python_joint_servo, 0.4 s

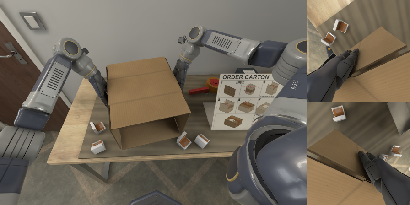R joints 52 98 -100 69 131 -82 110, 530 -220 259, 3 91 -41, -20 -40 -89, 29, tips 56 104 74, 27 143 97, 4 153 102, -18 145 97, -40 123 85. L joints 6 71 -46 55 77 -104 128, 552 -44 260, -17 -90 -41, 11 -43 89, 30, tips 55 -104 74, 26 -144 96, 4 -154 101, -18 -145 97, -40 -123 85. Torso joints 622. Base. Head -20 50. Camera 108 -28 679, 60 -22 -77, -34 -94 0
right.servo_j([0.916, 1.711, -1.745, 1.205, 2.287, -1.437, 1.927])
right.gripper.move(0.029)
right.move_thumb(0.056, 0.104, 0.074)
right.move_index(0.027, 0.143, 0.097)
right.move_middle(0.004, 0.153, 0.102)
right.move_ring(-0.018, 0.145, 0.097)
right.move_little(-0.040, 0.123, 0.085)
left.servo_j([0.113, 1.242, -0.805, 0.960, 1.348, -1.809, 2.233])
left.gripper.move(0.030)
left.move_thumb(0.055, -0.104, 0.074)
left.move_index(0.026, -0.144, 0.096)
left.move_middle(0.004, -0.154, 0.101)
left.move_ring(-0.018, -0.145, 0.097)
left.move_little(-0.040, -0.123, 0.085)
torso.move(0.622)
base.move(0.000, 0.000, 0.000)
head.move(-0.350, 0.872)

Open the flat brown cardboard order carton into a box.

right.servo_j([0.918, 1.701, -1.738, 1.209, 2.300, -1.430, 1.925])
right.gripper.move(0.015)
right.move_index(0.027, 0.142, 0.099)
right.move_middle(0.004, 0.147, 0.109)
right.move_ring(-0.018, 0.143, 0.099)
left.servo_j([0.115, 1.231, -0.796, 0.971, 1.358, -1.796, 2.237])
left.gripper.move(0.026)
left.move_index(0.027, -0.142, 0.099)
left.move_middle(0.004, -0.148, 0.108)
left.move_ring(-0.017, -0.142, 0.100)
left.move_little(-0.041, -0.123, 0.085)
base.move(0.008, 0.016, -0.048)
head.move(-0.352, 0.872)
